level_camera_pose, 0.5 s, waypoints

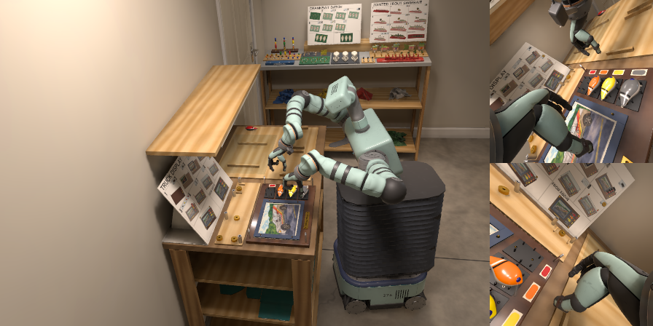R 50 998 1533, 13 99 -5, -93 14 34, 26, tips 13 13 105, 13 66 105, 6 37 62. L 93 975 1321, 0 100 0, 82 0 -57, 41, tips 13 -2 104, 12 -76 105, 5 -37 62. Base. Camera 1085, -5 53 85, 100 10 0
R513749633513599495407514534026t500500500i500500500m500500500 L523744580500600500582500443041t500500500i500500500m500500500 B500500500

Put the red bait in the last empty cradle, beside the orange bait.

R513749633513599496407514534026 L523744580500600500582500443042t500501500 B514453528
